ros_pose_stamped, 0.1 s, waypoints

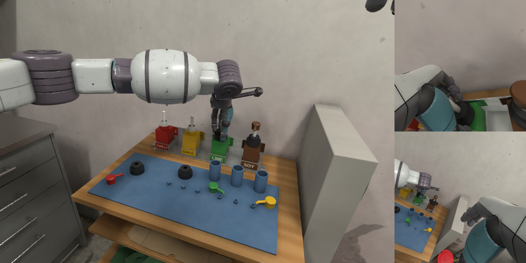R 521 -330 509, 0 0 -100, 100 0 0, 119, tips 21 -14 152, 30 130 154, 6 130 155. L 935 -31 119, 0 -1 -100, -84 -55 1, 56, tips 22 -20 153, 30 -96 154, 6 -97 154. Camera 255 -270 472, 80 40 -44, 46 -89 2
right_pose: {position: {x: 0.5206, y: -0.3300, z: 0.5088}, orientation: {x: -0.707, y: -0.707, z: 0.000, w: 0.001}}
right_gripper: {position: 0.1190}
right_thumb: {thumb_x: 0.0213, thumb_y: -0.0136, thumb_z: 0.1519}
right_index: {index_x: 0.0299, index_y: 0.1296, index_z: 0.1536}
right_middle: {middle_x: 0.0058, middle_y: 0.1303, middle_z: 0.1545}
left_pose: {position: {x: 0.9350, y: -0.0309, z: 0.1185}, orientation: {x: 0.880, y: -0.475, z: 0.002, w: 0.006}}
left_gripper: {position: 0.0564}
left_thumb: {thumb_x: 0.0218, thumb_y: -0.0196, thumb_z: 0.1529}
left_index: {index_x: 0.0296, index_y: -0.0961, index_z: 0.1543}
left_middle: {middle_x: 0.0057, middle_y: -0.0967, middle_z: 0.1544}

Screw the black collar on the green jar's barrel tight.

right_pose: {position: {x: 0.5210, y: -0.3302, z: 0.5086}, orientation: {x: -0.707, y: -0.707, z: 0.000, w: 0.000}}
right_thumb: {thumb_x: 0.0212, thumb_y: -0.0135, thumb_z: 0.1519}
right_index: {index_x: 0.0300, index_y: 0.1295, index_z: 0.1536}
left_pose: {position: {x: 0.9354, y: -0.0313, z: 0.1189}, orientation: {x: 0.958, y: -0.288, z: -0.002, w: -0.001}}
left_gripper: {position: 0.0568}
left_thumb: {thumb_x: 0.0218, thumb_y: -0.0198, thumb_z: 0.1529}
left_index: {index_x: 0.0293, index_y: -0.0969, index_z: 0.1543}
left_middle: {middle_x: 0.0057, middle_y: -0.0972, middle_z: 0.1541}
